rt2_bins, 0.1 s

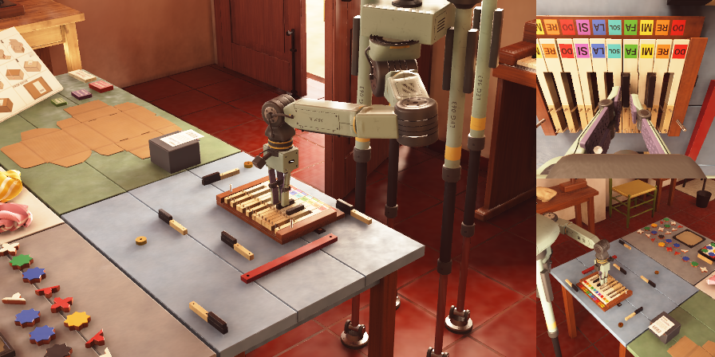R 530 -174 55, 0 0 -100, 35 94 0, 14. Base. Camera 2043 744 999, -76 -48 -45, -52 85 -3

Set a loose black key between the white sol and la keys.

0 132 127 132 128 128 137 204 128 128 128
